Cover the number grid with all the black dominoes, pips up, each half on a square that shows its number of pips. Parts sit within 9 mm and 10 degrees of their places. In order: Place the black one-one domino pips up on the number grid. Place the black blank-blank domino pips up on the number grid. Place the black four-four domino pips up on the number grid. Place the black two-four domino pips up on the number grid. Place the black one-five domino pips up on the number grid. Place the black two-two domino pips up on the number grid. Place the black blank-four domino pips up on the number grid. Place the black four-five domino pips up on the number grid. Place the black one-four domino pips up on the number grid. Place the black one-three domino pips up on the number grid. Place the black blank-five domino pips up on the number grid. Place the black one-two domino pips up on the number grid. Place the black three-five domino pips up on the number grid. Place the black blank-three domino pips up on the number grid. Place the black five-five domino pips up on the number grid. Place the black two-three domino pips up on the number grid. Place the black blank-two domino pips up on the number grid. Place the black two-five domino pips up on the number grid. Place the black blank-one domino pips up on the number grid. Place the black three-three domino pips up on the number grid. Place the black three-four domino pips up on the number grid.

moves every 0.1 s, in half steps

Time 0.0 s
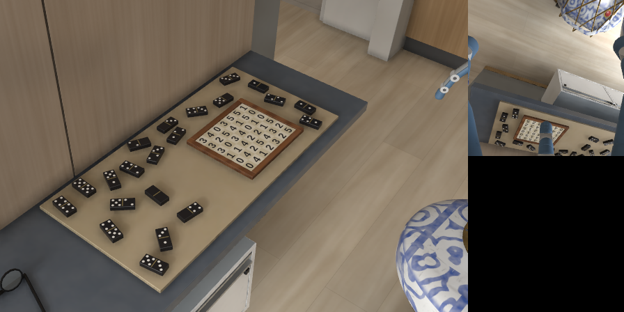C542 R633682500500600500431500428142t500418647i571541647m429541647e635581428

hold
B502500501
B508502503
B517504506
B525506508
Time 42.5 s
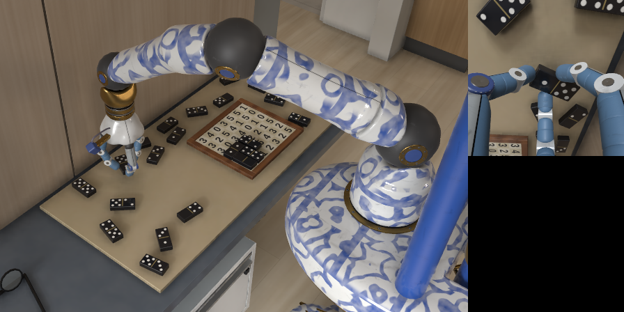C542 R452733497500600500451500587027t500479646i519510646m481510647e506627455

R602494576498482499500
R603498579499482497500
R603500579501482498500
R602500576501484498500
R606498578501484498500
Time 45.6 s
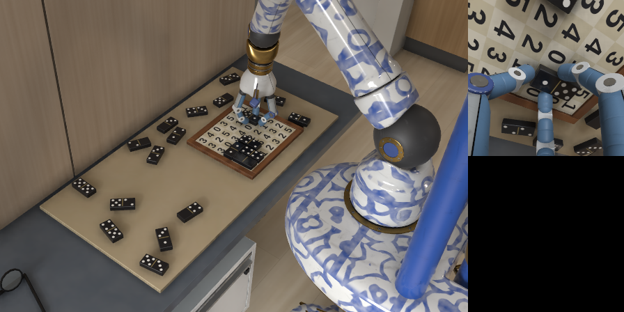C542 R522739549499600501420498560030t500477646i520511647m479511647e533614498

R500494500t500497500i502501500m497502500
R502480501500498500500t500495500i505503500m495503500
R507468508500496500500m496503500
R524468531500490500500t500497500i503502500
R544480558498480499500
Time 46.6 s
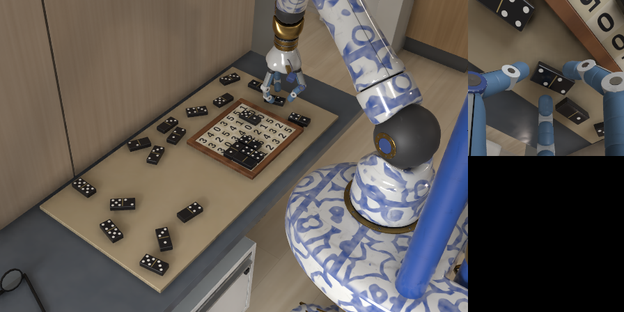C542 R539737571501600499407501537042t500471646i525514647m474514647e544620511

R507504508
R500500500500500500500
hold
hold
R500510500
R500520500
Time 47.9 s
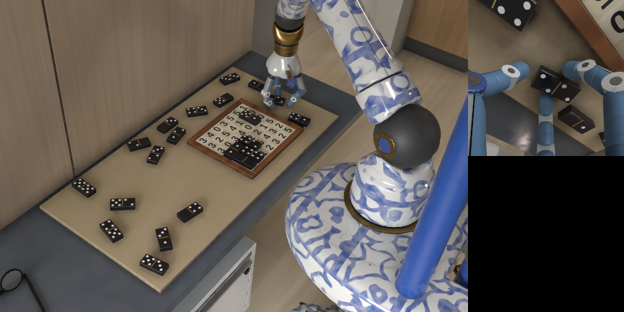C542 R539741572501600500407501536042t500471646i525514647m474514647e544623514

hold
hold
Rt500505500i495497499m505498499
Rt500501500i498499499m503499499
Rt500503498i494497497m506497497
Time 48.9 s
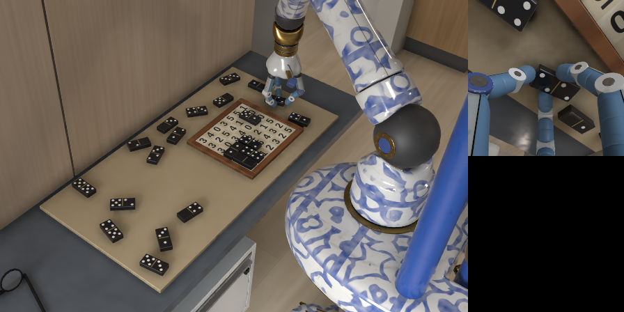C542 R539741572501600500407501536027t500479645i519510646m481510646e544623514

hold
R500488500500498500500t500503499
R499470497
R494460485500484500500
R486464467500462500500
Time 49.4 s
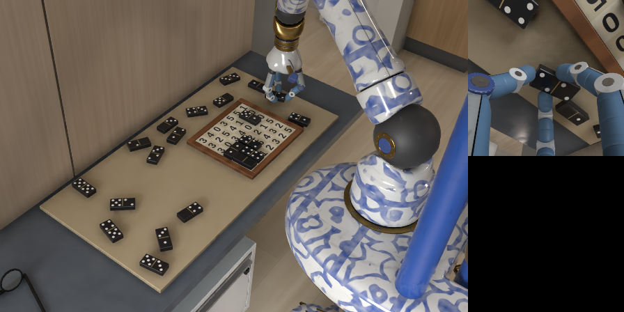C542 R539736571501600500405501531027t500479646i519510646m481510646e544619511

R478476449500442500500
R471488436498428499500
R467496430498420499500
R467500427498418499500
R468502428498418499500
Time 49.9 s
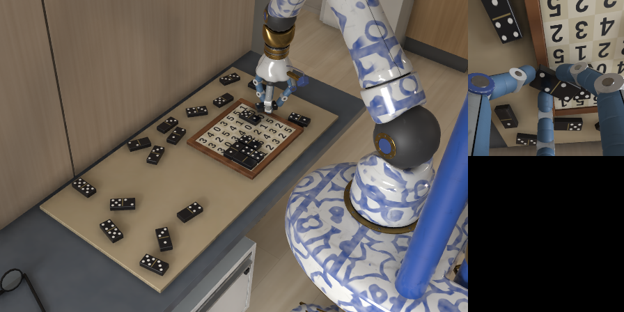C542 R531733554501600500406501465027t500479646i519510646m481510646e547609503

R467504430498418499500e502478476
R472504439499430502500e500484479
R478502452497448501500
R488500471498468499500
R495500488500486500500m507498498
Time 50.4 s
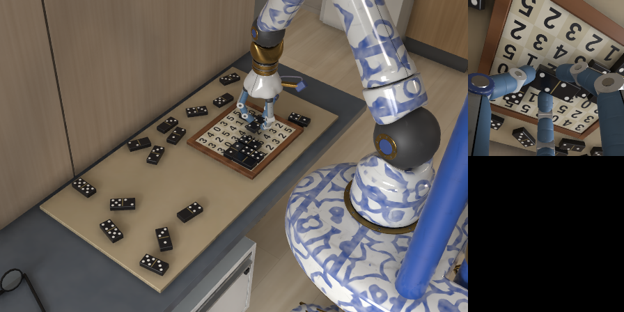C542 R525734540501600500440500420027t500479646i519510646m481510646e547605498

hold
hold
R499510502499500502500
R497520501
R498520499
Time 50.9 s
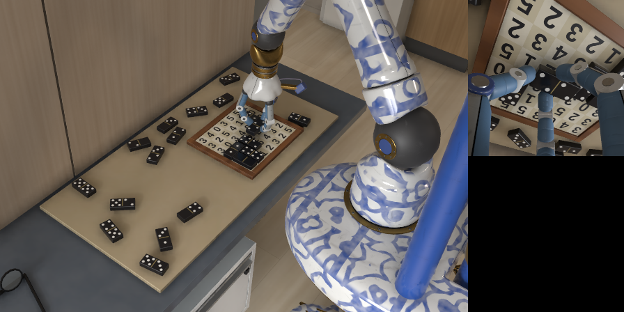C542 R524736540500600500441500419027t500479646i519510646m481510647e547606500

R499516497
R498510499
R498508499
hold
hold
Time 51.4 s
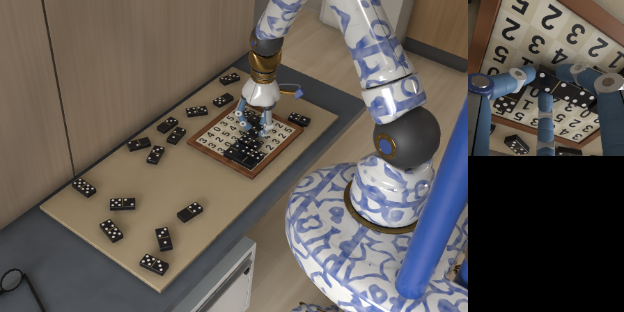C542 R524739539500600500441500419027t500479646i519510646m481510647e546608501

hold
R500500500t500501500i496499499m504499499
Rt500501500i499500500m501500500
R500502500t500499500i501500500m499500500
Rt500498500i501501500m499501500
Rt500497500i502501500m498501500
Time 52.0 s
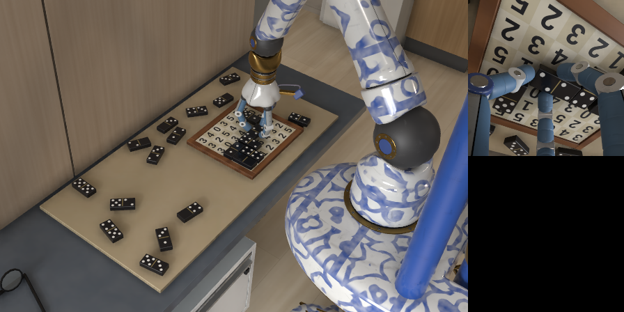C542 R524739539500600500441500419030t500477646i521510647m480511647e545608501

Rt500497500i502502500m497502500
Rt500495500i504503500m495503500
hold
Rt500497500m497502499
Ri501502500
Rt500499500
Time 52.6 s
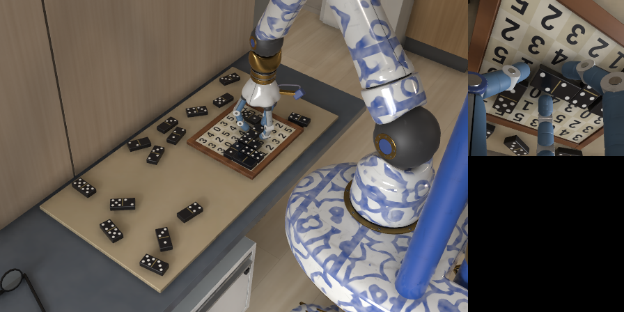C542 R524739539500600500441500419041t500471646i525514647m475514646e546608501

Rm500501500
R500498500
hold
R499486497
R499466497
R492456482
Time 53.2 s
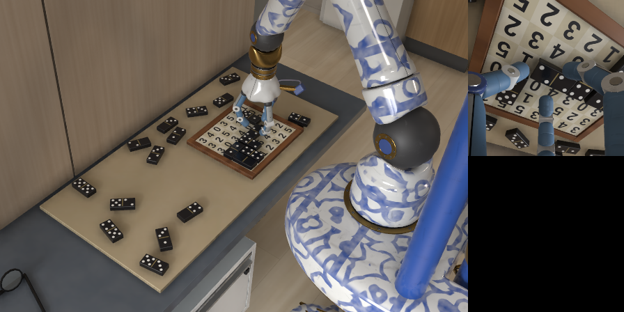C542 R524734539500600500441500419042t500471646i525515647m475515646e547606499

R476462455500502500500
R461474429500506500500
R453486411500508500500
R449496402498508499500
R447500401498508499500
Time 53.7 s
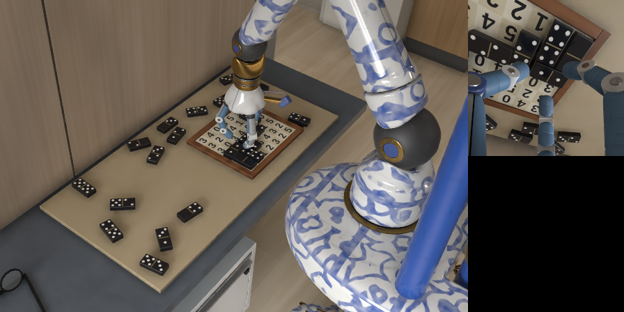C542 R514730520500600500437500422042t500471646i525515647m475515646e543599486

R445500400498508499500
R446500398500508500500
R446504398499508502500e467498439
R447512401499508502500
R447522401498508499500
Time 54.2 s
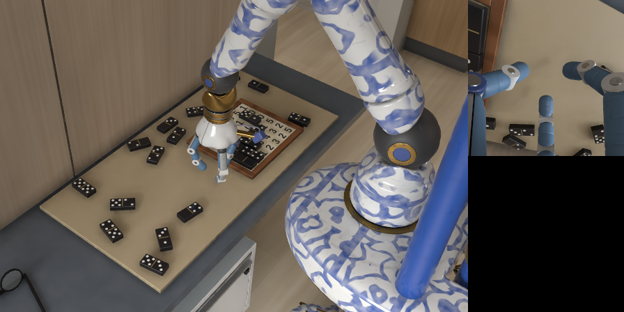C542 R498732490500600500431501428042t500471646i525515647m475515646e534598470

R447528401498508499500
R454528413499508502500
R466520436499506502500
R481512460
hold
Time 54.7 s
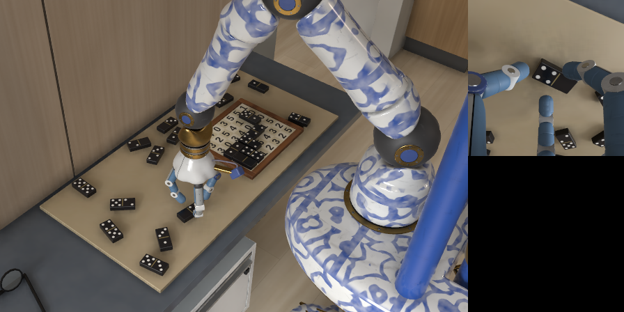C542 R489737473501600500427501432042t500471646i525515647m475515646e525603459

R499500497
hold
hold
R501510503
R501520503
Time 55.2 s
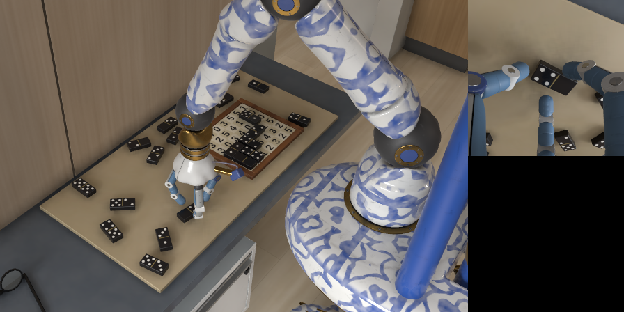C542 R489739473500600500427500431042t500471646i525515647m475515646e524603459

R499520502
R500512500
R500506500
hold
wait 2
Rt500505500i495497500m504498500
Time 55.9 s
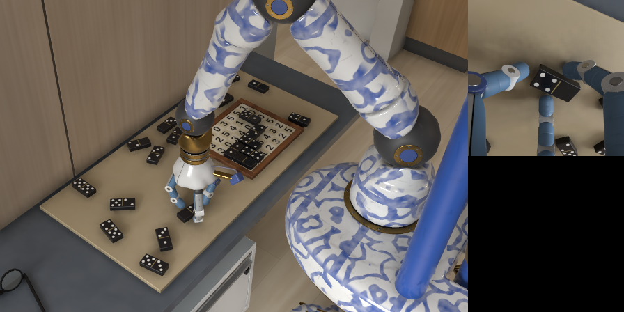C542 R489741473500600500427500431042t500471646i525515647m475515646e522605460

hold
Rm504498500
Rt500505500i495497500m504497500
Rt500504500m504497500
Rt500501500i499499499m501500500
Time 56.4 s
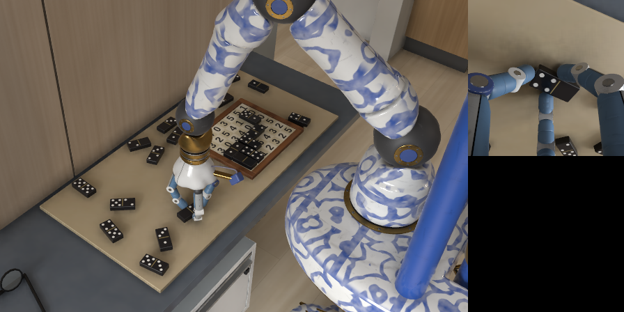C542 R489741473500600500427500431029t500478647i519511647m479512647e522605460

Rt500502499i495497497m504498498
Rt500503498i493496496m506497497
Rt500505498i492496497m507496497
Ri493497498
hold
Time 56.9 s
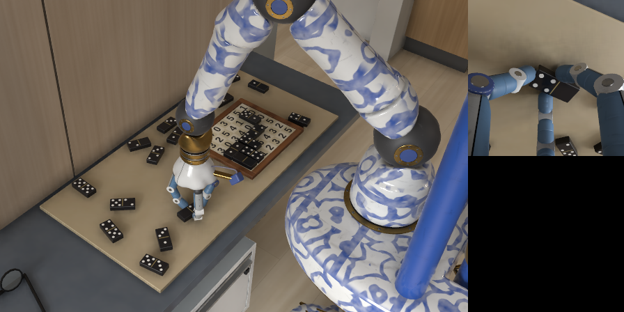C542 R489741473500600500427500431027t500479646i518510646m480511646e522605460

hold
R502486501502502501500
R502464501
R505454512499516502500
R513460530501538503500
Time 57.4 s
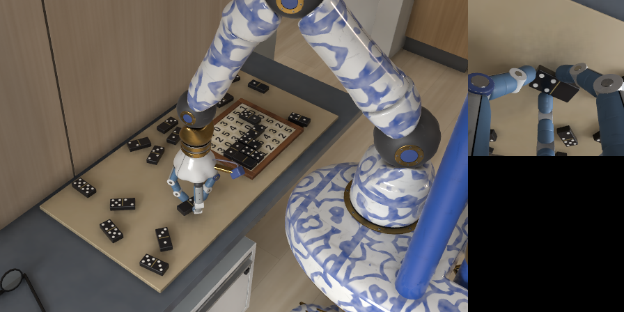C542 R489735474499600500424500435027t500479646i518510647m480511646e527601459

R518472546503558504500
R521484557504574505500
R523494563504582505500e502498496
R524500565504586505500e494504494
R524500565507586504500e488508493
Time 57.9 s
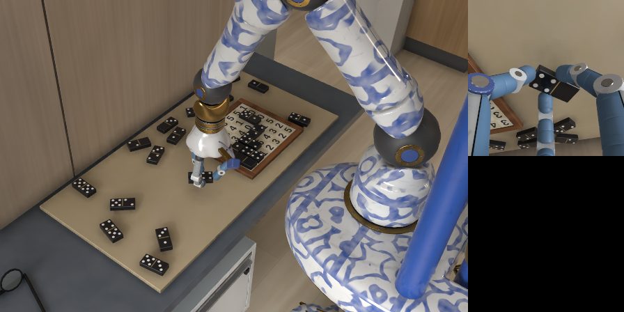C542 R495731489497600505400497498027t500479646i518510647m480511646e529599459

R524500565508584502500e484512491
R524500565508584502500e479516489
R524500565509584500500e474522486
R524500565507586499500e466528486
R522500564508584498500
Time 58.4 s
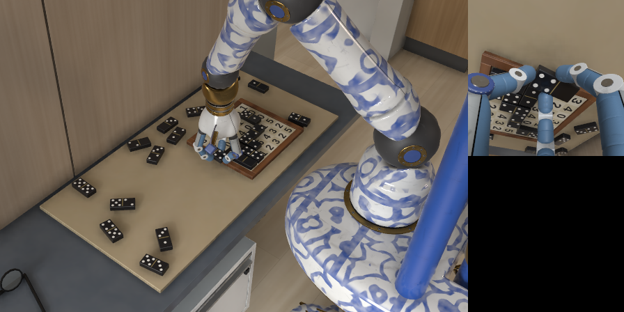C542 R501731505502599512423494564027t500479646i518510647m480511646e523604457

R522500564506584497500
R523498567506584497500
R525500568507586495500
R523502567506586494500
R521504566504584493500
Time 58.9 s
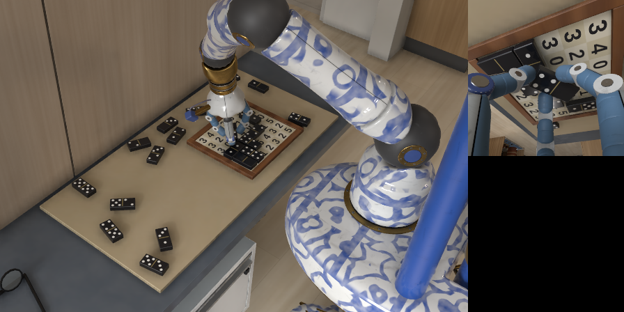C542 R508731525517598509501490600027t500479646i518510647m480511646e512617459

R524504565504582493500
R521504557503572495500e475558546
R516504543502554496500
R509504525501532498500
R505500512500514500500
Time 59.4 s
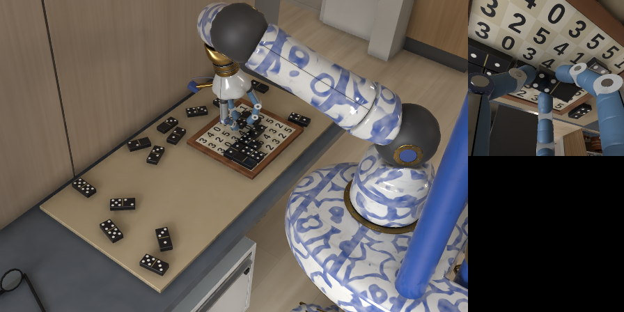C542 R513733538525597498555488583027t500479646i518510647m480511646e507630470

R501498503
hold
Rm507498498
R502506501
R502516505501500498500
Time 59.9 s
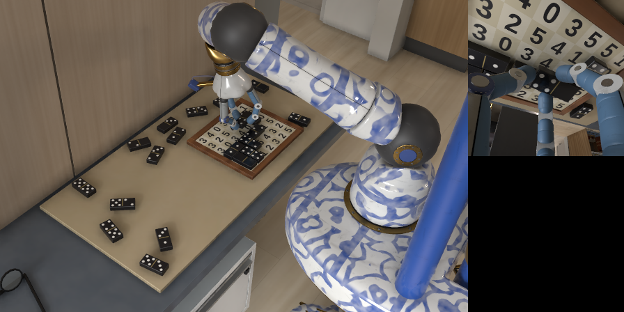C542 R513733538524597498556488582027t500479646i518510647m480511646e507630470

R500522504
R500520500503500499500
R503514499
R505510498500500500500
R504506500
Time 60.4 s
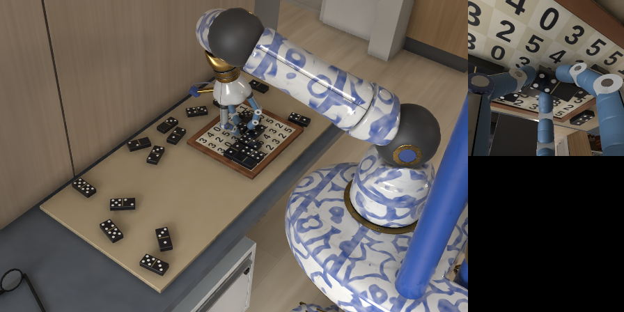C542 R514738539525597499556486582027t500479646i518510647m480511646e506633471

hold
hold
R500500500t500502499i495498498m505498498
R500502500t500501500i498499500m502499500
Rt500499500i501500500m499500500
Rt500499500i501501500m499501500
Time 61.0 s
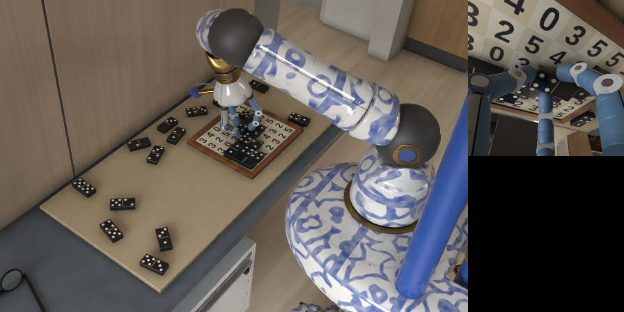C542 R514738539525597499556486582029t500478646i519511647m480511647e506633472

R500498500t500498500i501501500m498501500
R500494500t500497500i502502500m498502500
R499478497t500495500i505503500m496503500
R496464491500496500500t500495500m497502500
R478462470499486502500
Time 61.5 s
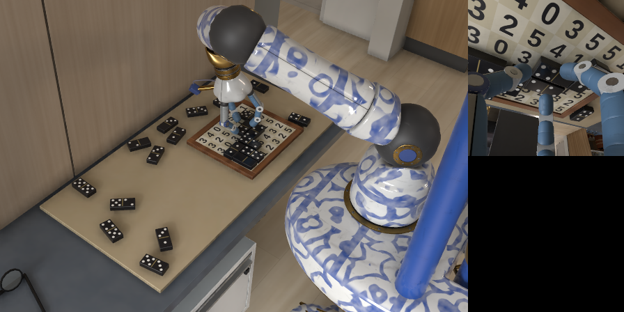C542 R513734538525597499555486582038t500473646i523513647m476514647e506630470

R458470443500476504500
R441484420499468506500e506468426
R430492407498460508500e506472421
R425498403498458508500
R428500402498458508500
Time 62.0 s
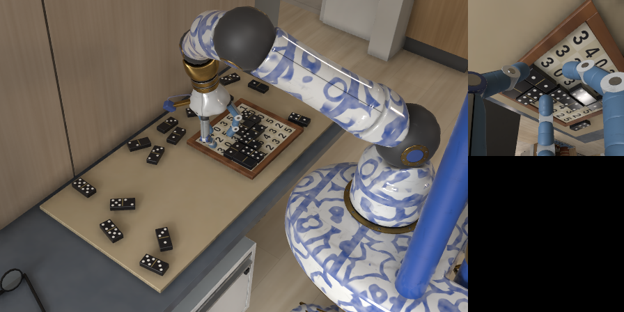C542 R497730517518598505528489595041t500472646i525514647m475514647e509622451

R428500402496458507500
R427498404493458508500
R425500403493458508500e515490451
R427500404494458506500
R428500402494458506500
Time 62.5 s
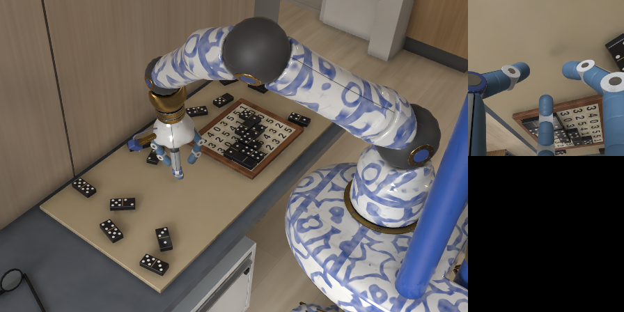C542 R477730491510599507489494599041t500472646i525514647m475514647e513618437

R429500405493458508500
R426508405492458507500
R426518405493458505500e491522475
R428526406493458505500e486532476
R433528409493460505500
